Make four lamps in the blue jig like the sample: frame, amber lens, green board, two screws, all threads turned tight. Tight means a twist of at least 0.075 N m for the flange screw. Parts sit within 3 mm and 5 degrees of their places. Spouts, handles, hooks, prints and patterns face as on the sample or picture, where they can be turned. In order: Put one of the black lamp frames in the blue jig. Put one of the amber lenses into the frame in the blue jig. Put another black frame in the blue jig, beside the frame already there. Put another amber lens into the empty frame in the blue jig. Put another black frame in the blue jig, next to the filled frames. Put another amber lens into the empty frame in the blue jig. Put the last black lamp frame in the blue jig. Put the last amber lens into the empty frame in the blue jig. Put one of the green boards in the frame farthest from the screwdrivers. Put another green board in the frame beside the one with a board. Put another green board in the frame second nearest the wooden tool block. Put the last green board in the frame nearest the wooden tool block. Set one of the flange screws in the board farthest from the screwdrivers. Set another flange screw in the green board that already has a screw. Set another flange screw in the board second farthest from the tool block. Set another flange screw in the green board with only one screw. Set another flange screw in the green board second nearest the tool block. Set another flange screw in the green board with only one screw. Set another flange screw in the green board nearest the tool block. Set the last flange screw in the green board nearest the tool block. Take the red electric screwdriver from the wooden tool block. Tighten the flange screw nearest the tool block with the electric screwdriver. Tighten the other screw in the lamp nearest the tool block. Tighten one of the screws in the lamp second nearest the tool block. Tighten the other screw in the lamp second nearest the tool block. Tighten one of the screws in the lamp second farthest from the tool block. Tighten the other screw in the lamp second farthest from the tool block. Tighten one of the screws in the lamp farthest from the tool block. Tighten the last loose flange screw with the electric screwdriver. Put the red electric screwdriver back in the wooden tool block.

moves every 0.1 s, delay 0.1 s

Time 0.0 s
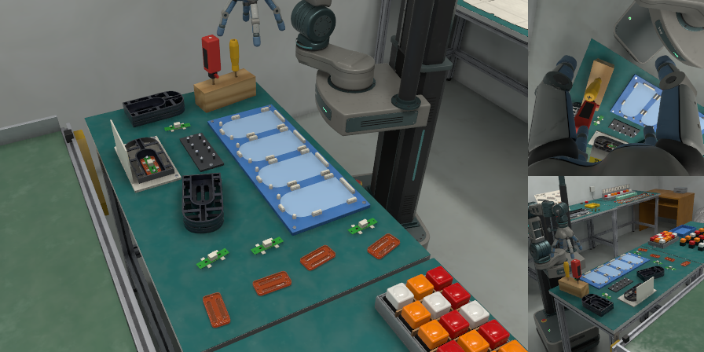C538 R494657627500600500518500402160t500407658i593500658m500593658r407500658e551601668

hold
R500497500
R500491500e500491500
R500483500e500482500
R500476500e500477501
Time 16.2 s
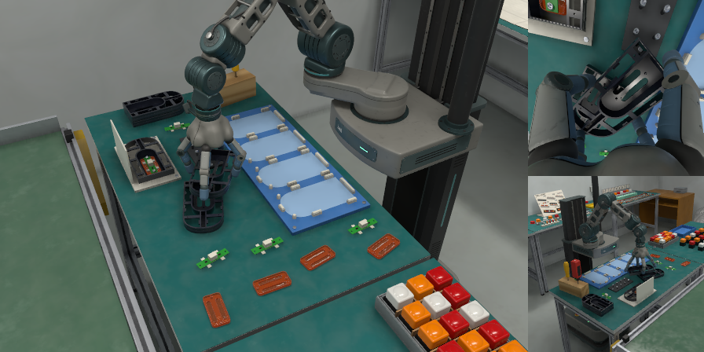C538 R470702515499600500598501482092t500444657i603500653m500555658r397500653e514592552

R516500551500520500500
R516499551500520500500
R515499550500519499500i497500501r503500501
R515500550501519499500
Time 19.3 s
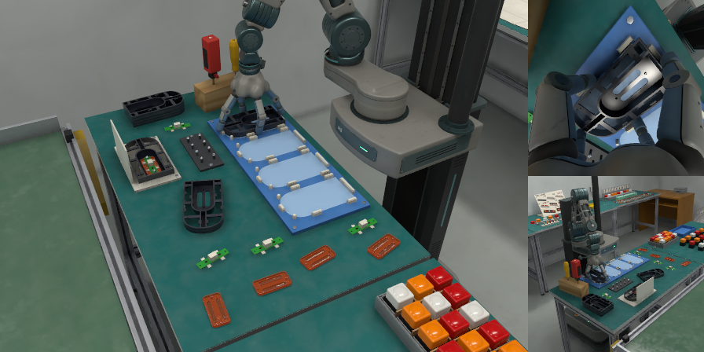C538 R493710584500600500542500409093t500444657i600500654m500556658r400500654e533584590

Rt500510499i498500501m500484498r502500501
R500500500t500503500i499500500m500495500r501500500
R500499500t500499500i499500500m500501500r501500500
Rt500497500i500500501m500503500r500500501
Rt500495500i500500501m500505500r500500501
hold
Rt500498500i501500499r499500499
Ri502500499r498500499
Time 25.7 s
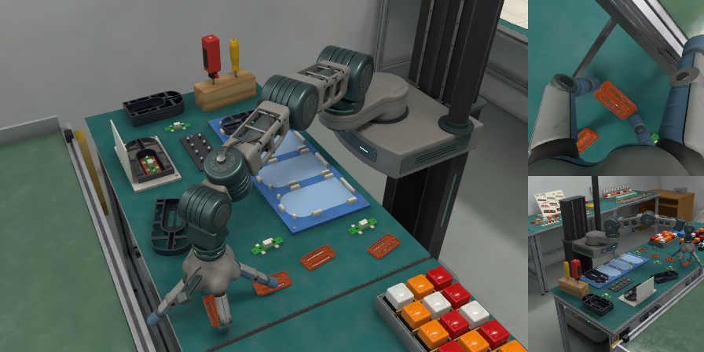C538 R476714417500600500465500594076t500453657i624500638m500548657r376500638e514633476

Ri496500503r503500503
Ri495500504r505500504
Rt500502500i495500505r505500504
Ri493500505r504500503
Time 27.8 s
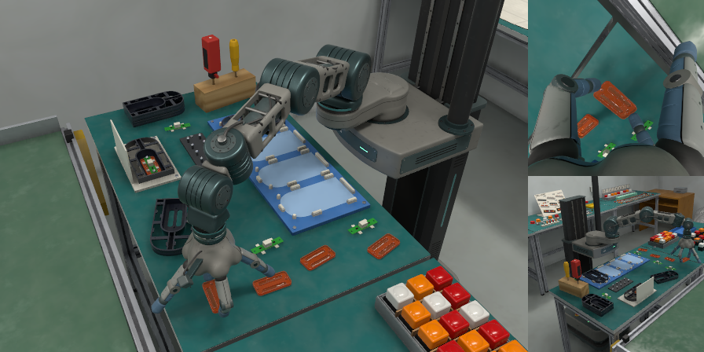C538 R477704420500600500462500593074t500454657i616500645m500547658r385500646e514623480

R506494549500486500500r498500498
R506499553501485499500r496500497
R508500554501485499500
R508500554501486499500
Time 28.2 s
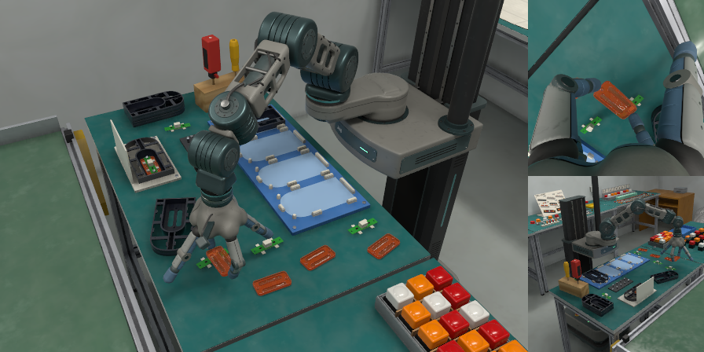C538 R479700440499600499445500584074t500454657i616500645m500547658r385500646e514607497

R507500554501486499500
R507500553501485499500
R507500553500485499500
R507500554500486500500
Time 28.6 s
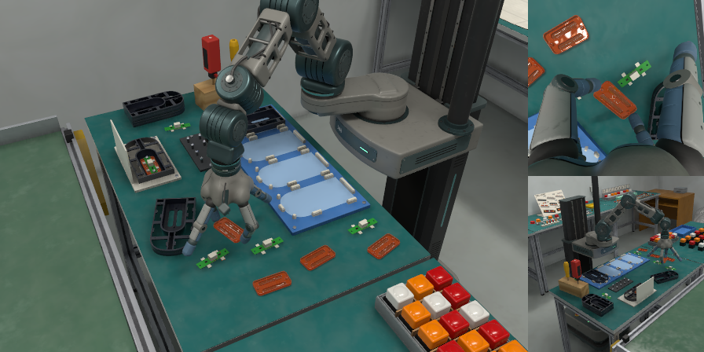C538 R483700463499600500428500569074t500454657i616500645m500547658r384500645e516596514

R507500554501486500500
R507500553501485499500
R506500553501485499500
R506500554501486500500
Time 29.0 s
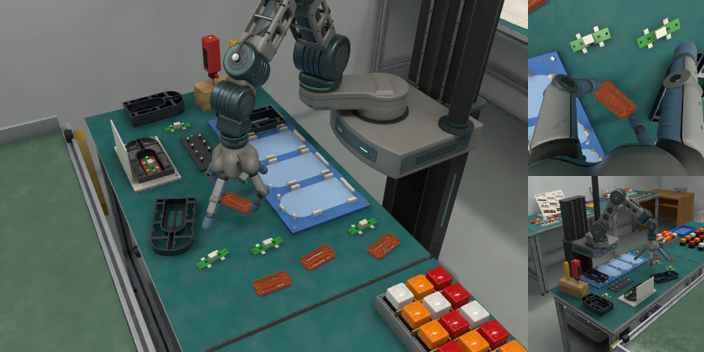C538 R486700486499600499414500552074t500454657i616500645m500547658r384500645e519589531

R507500554501486500500
R507500553501485499500
R507500553500485499500
R507500553500485500500
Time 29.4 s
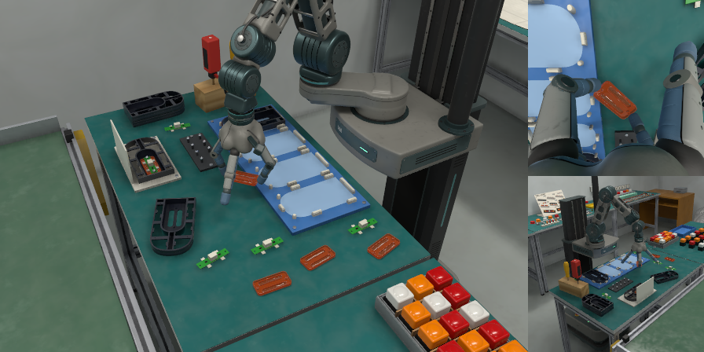C538 R489700509500600500405500532074t500454657i616500645m500547658r384500645e523584547

R507500553501486500500
R507500553501486500500e513497538
R506500553501485500500e514499540
R507500555500485499500e516500539
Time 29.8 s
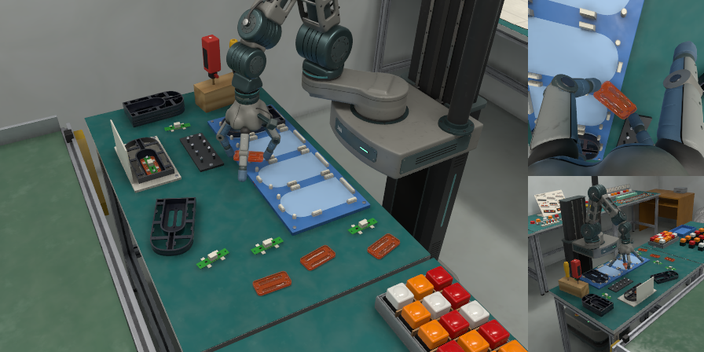C538 R492700532499600499401499510074t500454657i616500645m500547658r384500645e529582564

R507500553500486499500e518500536
R507500552501486500500e519501533
R507499553501485500500e519500530
R507500554501485499500e520499528
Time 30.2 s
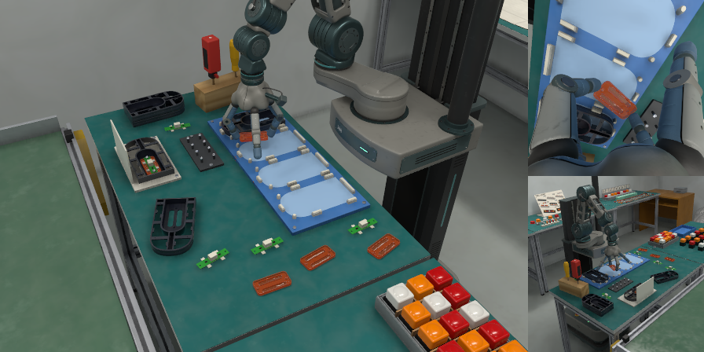C538 R495700555500600500401500488074t500454657i616500645m500547658r384500645e537582580

R506500552501486499500e517501524
R505500549501487497500
R505500544502488495500
R503501532503491493500
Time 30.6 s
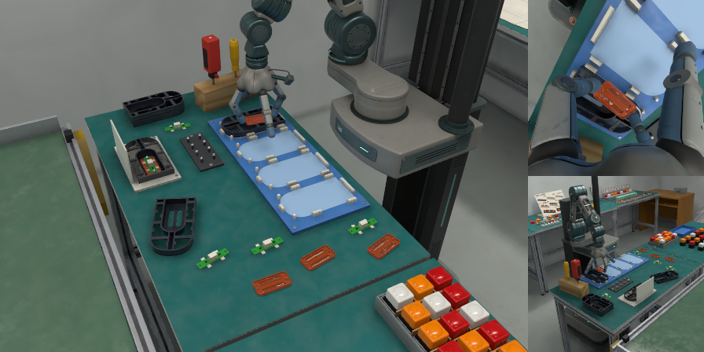C538 R499700577502600500406502467074t500454657i616500645m500547658r384500645e544582590

R502501521504494493500
R500503510503497495500
R500505503502499497500
R500503501
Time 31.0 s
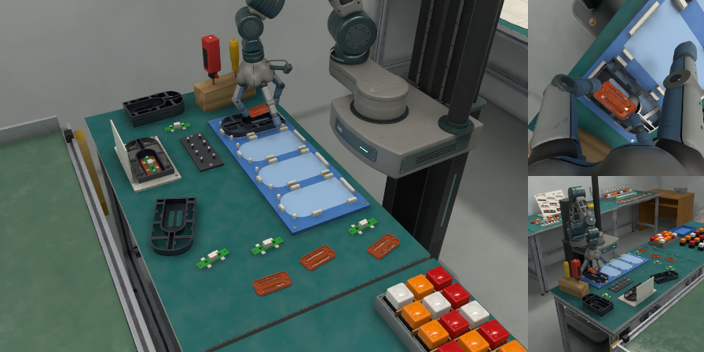C538 R500701587511599504410512458074t500454657i616500645m500547658r384500645e541583592

hold
hold
hold
hold
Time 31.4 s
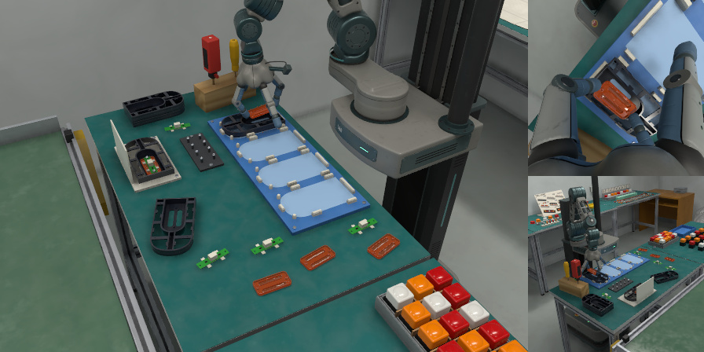C538 R500702587512599505410513458074t500454657i616500645m500547658r384500645e540583591

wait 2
R500502500
R500505499
R501510499
R501514499
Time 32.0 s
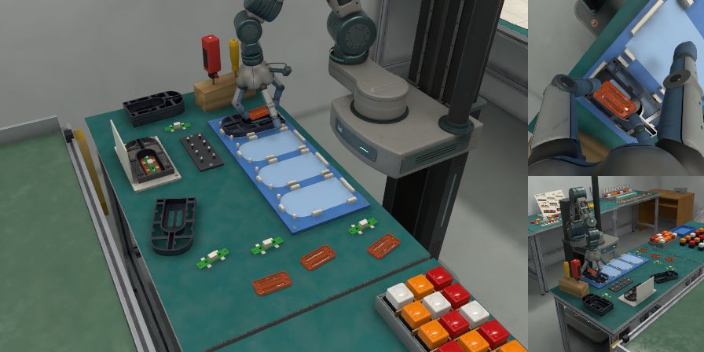C538 R500703587512599505410513458074t500454657i616500645m500547658r384500645e539584591

R500512500
R500507500
R500503500
hold
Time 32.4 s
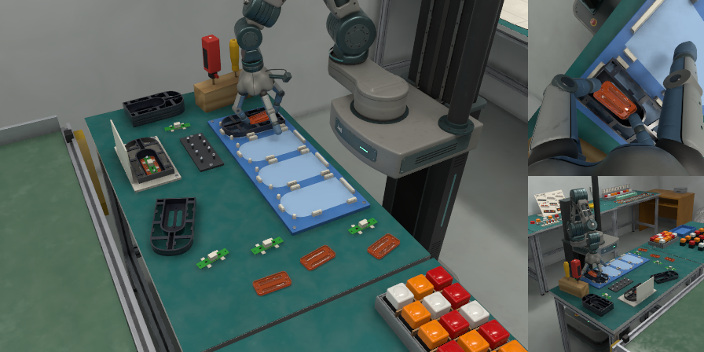C538 R500708587512599505410513458074t500454657i616500645m500547658r384500645e535585590

hold
hold
R500499500t500502499m500496499
R500498500t500501500m500499500
Rt500499500m500501500
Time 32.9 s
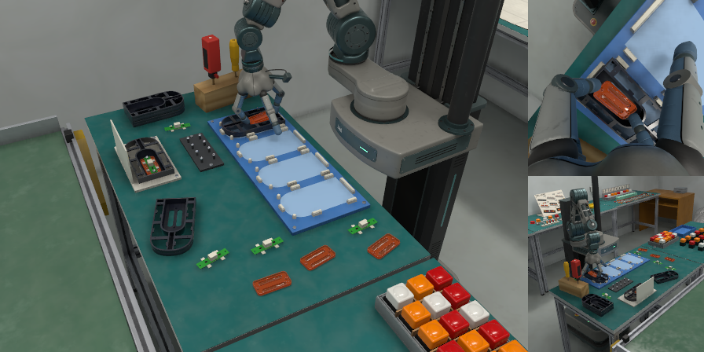C538 R500708587512599505410513458074t500454657i616500645m500547658r384500645e535585590

Rt500497500m500503500
hold
Ri503500498r498500498
Rr497500498
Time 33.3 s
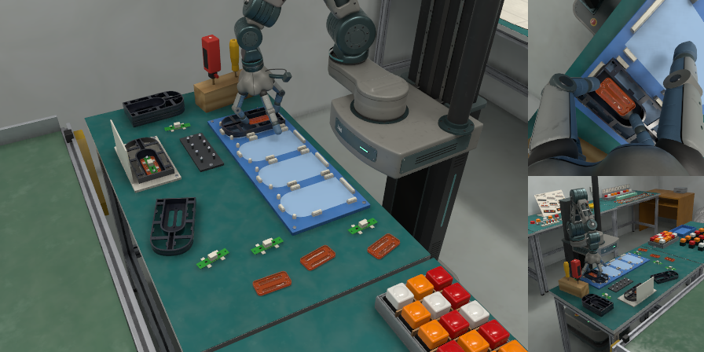C538 R500707587512599505410513458079t500451657i616500645m500549658r384500645e536585591

hold
hold
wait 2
R500496500m500502500
R500491500t500494500i501500499m500508500r499500499
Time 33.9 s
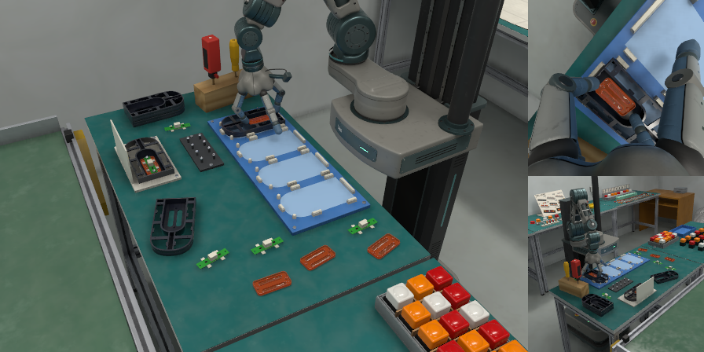C538 R500707587512599505410513458079t500451657i619500643m500549658r381500642e536585591

R499482500t500486500i503500497m500515500r497500498
R497476499500503501500i504500496m500513500r496500497
R489481496499510504500i504500496m500508500
R479490493499518506500r497500497
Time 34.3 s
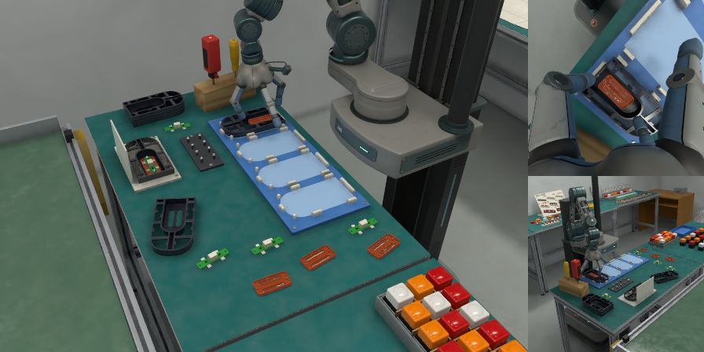C538 R500700587511599505409512459102t500439657i621500641m500561658r379500641e541583591

R466496491498527507500
R456499490498534507500i501500499
R449500491499538505500e470510495
R446500494500539503500
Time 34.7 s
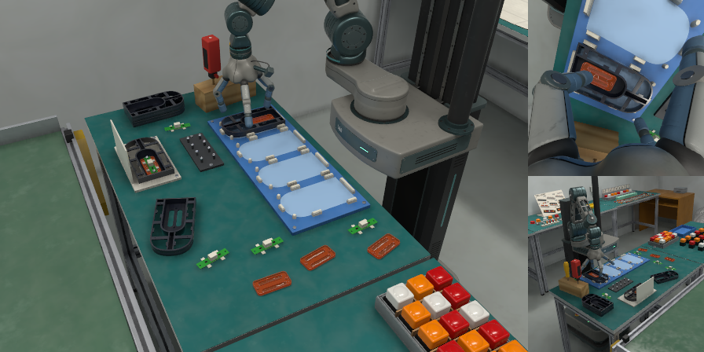C538 R486698584502600500400502496107t500437657i623500638m500563658r376500638e537583591

R445500499500540501500
R444500502500539501500
R445500507500538501500
R447500512500537501500
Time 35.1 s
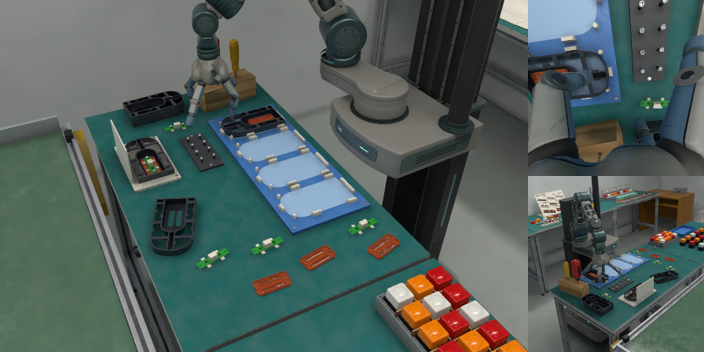C538 R462698583501600500415501552107t500437657i624500638m500563658r376500638e520590588

R448500517500531501500
R448501521500523501500
R451500526500513501500
R454500529500505501500
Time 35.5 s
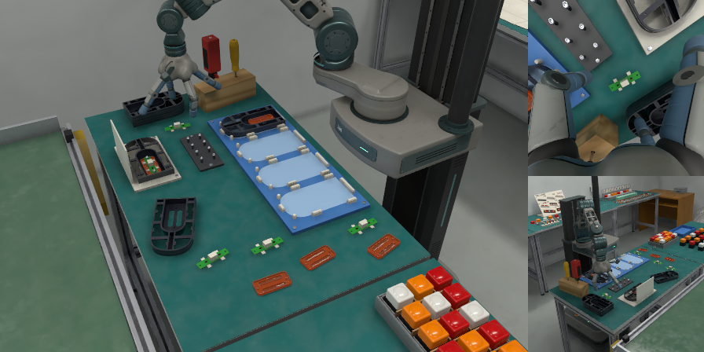C538 R440698590501600499447501585107t500437657i624500638m500563658r376500638e503599588

R458500530501501501500
R463500529
R472501523
R482502517
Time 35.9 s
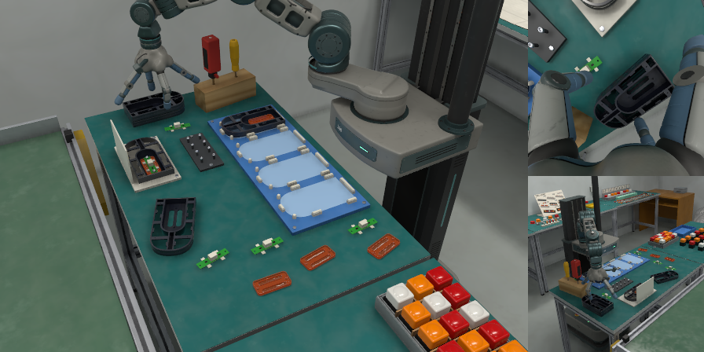C538 R422698602501600500451501587107t500437657i624500638m500563658r376500638e490612591

R491504509
R496505503
hold
R499501499e501503502
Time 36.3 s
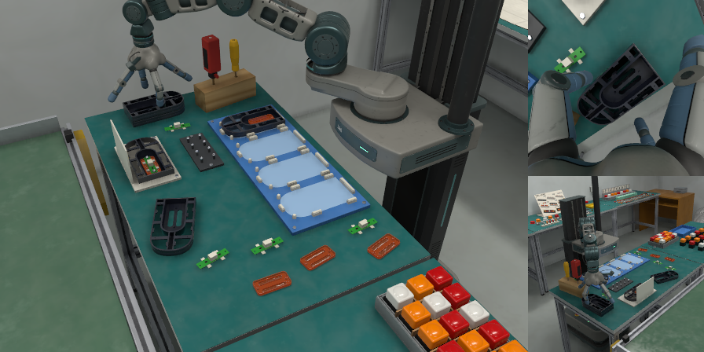C538 R417699607500600500451500587107t500437657i624500638m500563658r376500638e486619593

R500500500
hold
hold
hold
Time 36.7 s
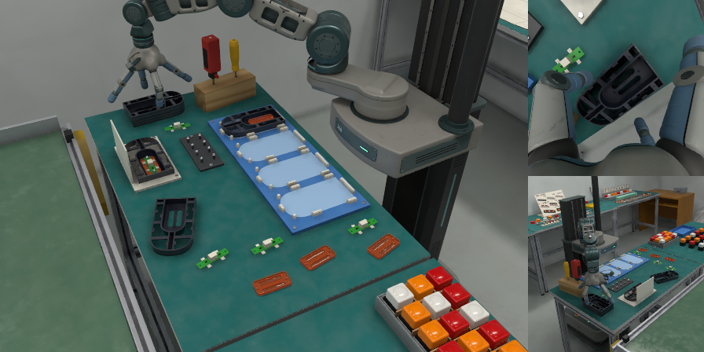C538 R417700607500600500451500587107t500437657i624500638m500563658r376500638e486620593

hold
R500501500
R501504500500501500500
R501509500
R501513500500502500500
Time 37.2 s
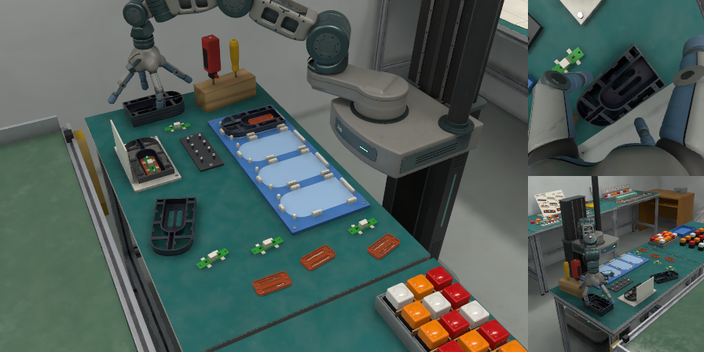C538 R417701607500600500451500587107t500437657i624500638m500563658r376500638e486620593

R501515500
R501514500t500505500m500495500
R501510500m500490500
R500505500t500505500m500495500
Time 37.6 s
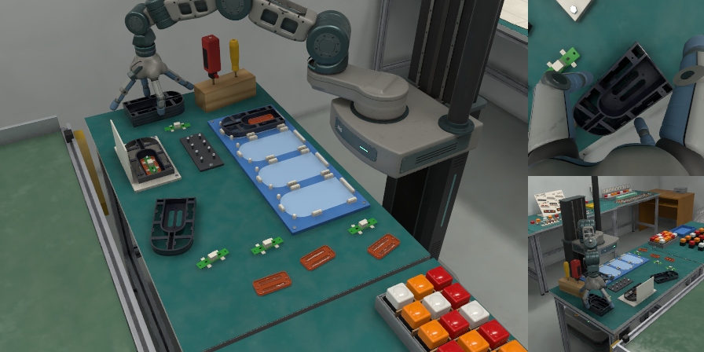C538 R418707607500600500453500588103t500439657i624500638m500561658r376500638e486622593

R500502500t500505500m500495500
Rt500501500m500500499
R500500500t500509499i498500502m500485498r501500501
Rt500518497i495500505m500470494r504500504
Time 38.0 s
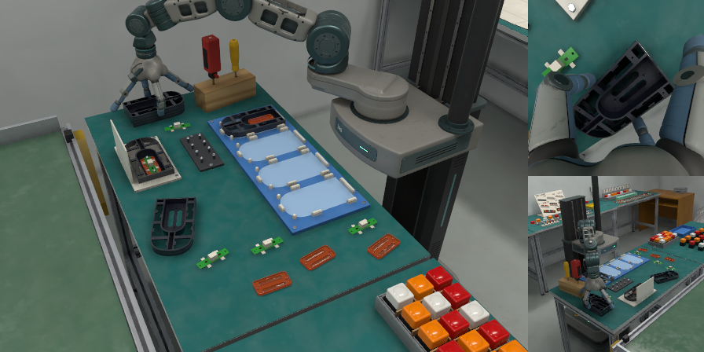C538 R418708607500600500453500588096t500442657i624500638m500557657r376500638e485622593

Rt500525495i493500506m500461490r507500506
Rt500522496i493500505m500466491r507500506
R500499500t500519497i493500505m500470493r507500506
R500496500t500517498i493500505m500474495r507500505
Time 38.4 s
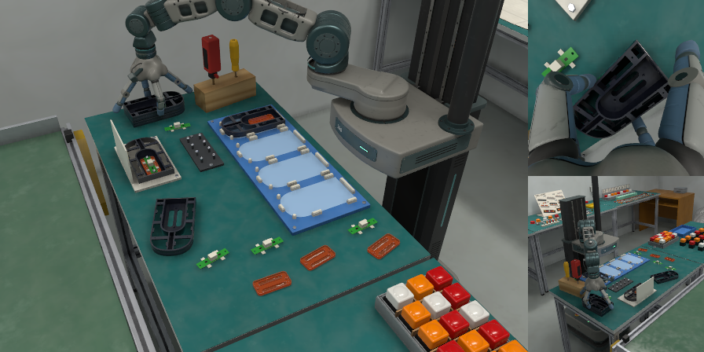C538 R417708607500600500453500588091t500444657i616500644m500555657r382500644e485622593

R500491500t500515498i493500505m500476495r507500505
R501481499t500514498i493500505m500477496r506500504
R503472498500498500500i493500505m500478496r507500505
R509469495500491500500i493500504m500479496r507500504
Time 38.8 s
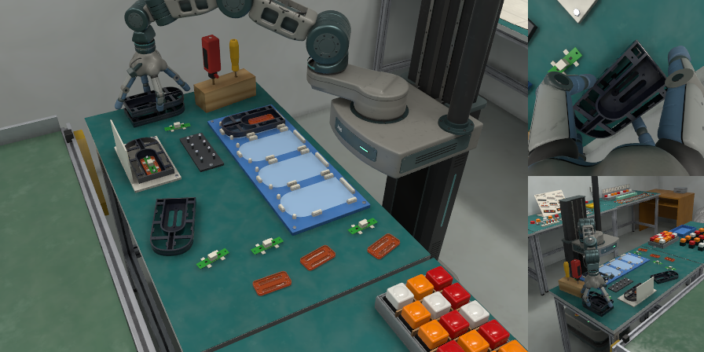C538 R418702607500600500452500588092t500444657i609500650m500555657r390500649e486620593

R517472491500483500500t500513498i493500504r504500503
R526482486500475500500r501500500
R533492482500468499500t500513499i495500502r501500500e529473499
R538498479500463499500r498500499e531477500
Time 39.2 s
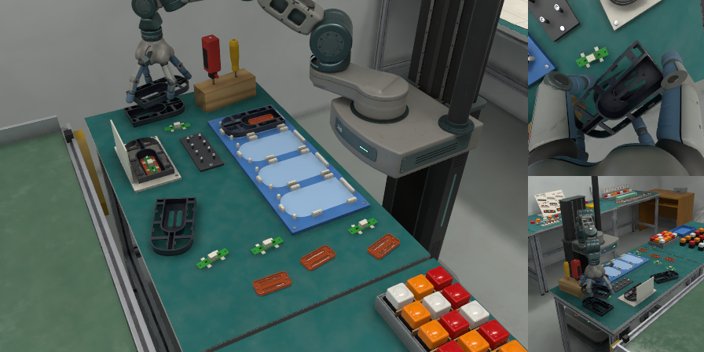C538 R426693602499600500429499570092t500444657i602500654m500555657r394500652e494609592

R539499479499462499500
R539499478499462499500t500514498i498500501r501500500
R539500478500462499500r499500499
R539500478500462499500
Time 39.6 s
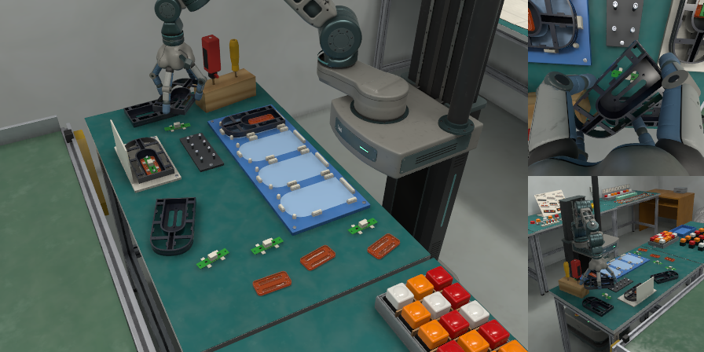C538 R443692593500600500402500521092t500444657i598500655m500555657r394500652e507599592

R539499479500462499500r503500501
R539499478500462499500
R539500478500462499500r505500503
R539500478499462499500r506500503
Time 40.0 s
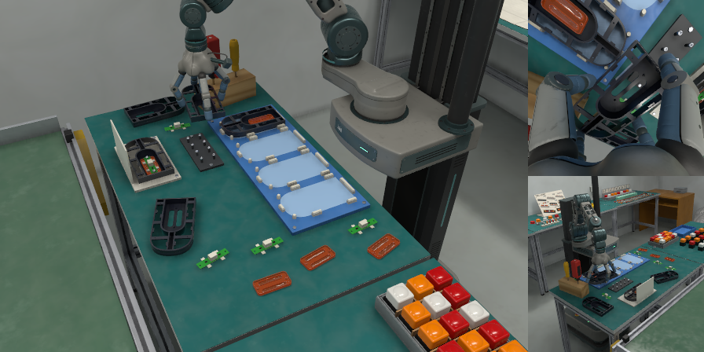C538 R459692583500600501406500465092t500444657i597500656m500555657r396500653e520591589

R539500479499461499500
R539499479500462500500r504500502
R539499478500462500500
R539500478500462499500
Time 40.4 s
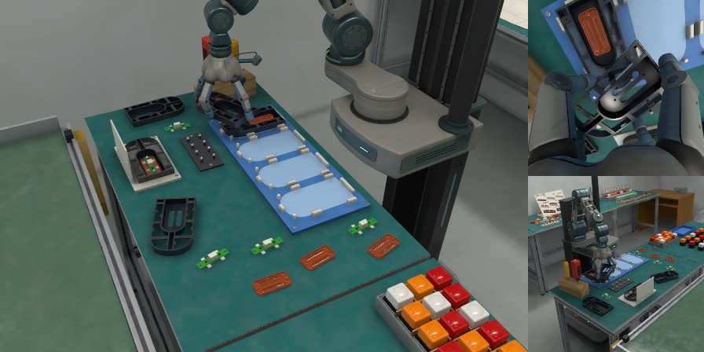C538 R476692574499600500441500419092t500444657i598500656m500555657r397500653e532586588

R539500478500462499500
R538501478500462499500
R539503479500462499500
R537510479500463499500
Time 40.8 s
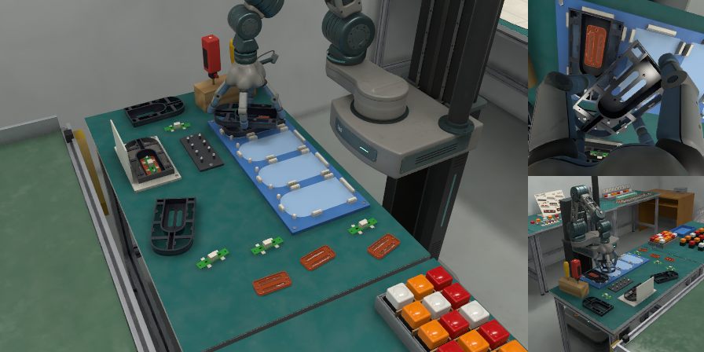C538 R493693564500600500494500400092t500444657i598500656m500555657r397500653e543582587

R534516481500466499500e510501496
R526520485500474500500
R519520491500483500500
R509514495499491499500
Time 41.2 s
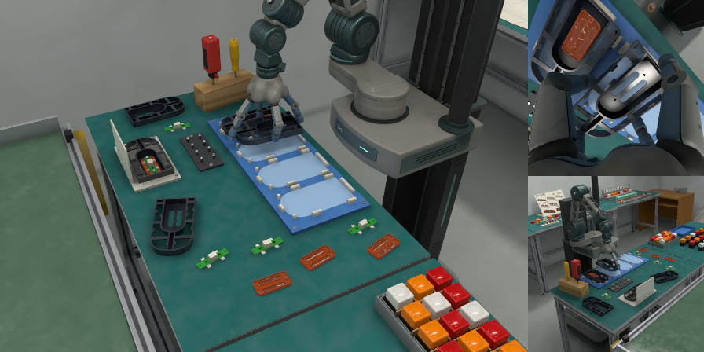C538 R506700557499600501538501408092t500444657i598500656m500555657r398500654e547582585

R503508497
R501503500500500500500
hold
hold
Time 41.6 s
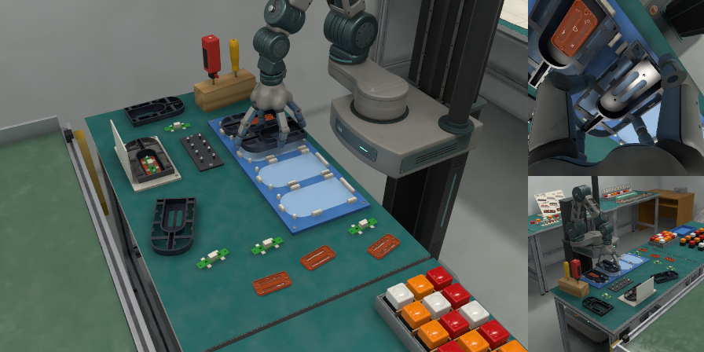C538 R507703556500600500543500410092t500444657i598500656m500555657r398500654e545583583

hold
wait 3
R500501500
R500503500499500501500
R500507500
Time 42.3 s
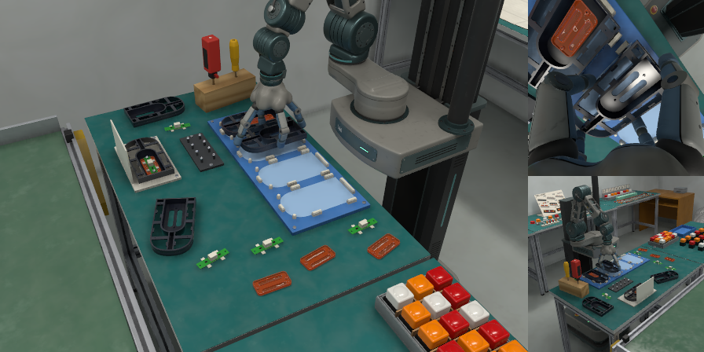C538 R507703556500600500543500410092t500444657i598500656m500555657r398500654e545583583

R500511500499500501500
R500513500
R500513500499500500500e495507496
R500509500
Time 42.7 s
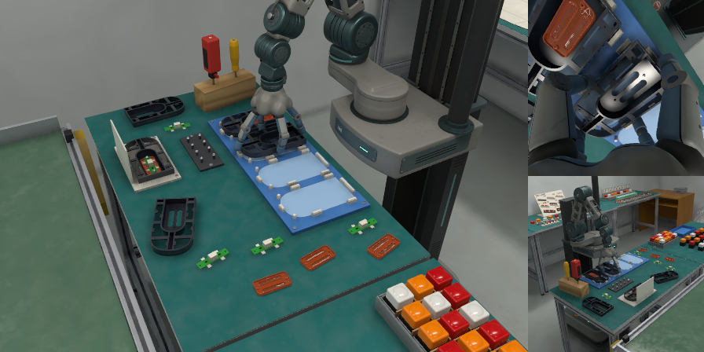C538 R507708556499600499543500410092t500444657i598500656m500555657r398500654e543584581

R500504500
hold
hold
R500501500
